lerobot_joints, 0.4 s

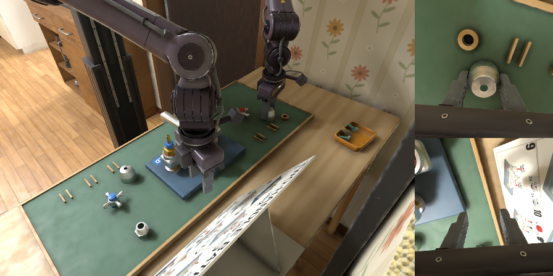R joints 84 -1 -124 39 -62 22 -129, 614 -84 118, 0 0 -100, 100 -8 0, 45. L joints 78 47 -119 82 -51 -3 -39, 470 312 37, 0 0 -100, 28 -96 0, 43. Torso joints 836. Base. Camera 934 -298 580, -60 45 -66, 62 78 -4
{"right_j1.pos": 84.1, "right_j2.pos": -0.9, "right_j3.pos": -124.4, "right_j4.pos": 38.8, "right_j5.pos": -62.3, "right_j6.pos": 21.7, "right_j7.pos": -128.6, "right_grip.pos": 41, "left_j1.pos": 77.7, "left_j2.pos": 47.5, "left_j3.pos": -118.7, "left_j4.pos": 81.6, "left_j5.pos": -51.3, "left_j6.pos": -3.3, "left_j7.pos": -38.5, "left_grip.pos": 39, "t1.pos": 836.4, "forward.pos": 0.0, "left.pos": 0.0, "turn_left.pos": 0.0}

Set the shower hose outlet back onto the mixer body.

{"right_j1.pos": 82.6, "right_j2.pos": 12.0, "right_j3.pos": -122.3, "right_j4.pos": 46.1, "right_j5.pos": -59.3, "right_j6.pos": 16.8, "right_j7.pos": -125.6, "right_grip.pos": 41, "left_j1.pos": 77.7, "left_j2.pos": 47.5, "left_j3.pos": -118.7, "left_j4.pos": 81.6, "left_j5.pos": -51.2, "left_j6.pos": -3.4, "left_j7.pos": -38.5, "left_grip.pos": 30, "t1.pos": 836.4, "forward.pos": 0.0, "left.pos": 0.0, "turn_left.pos": 0.0}
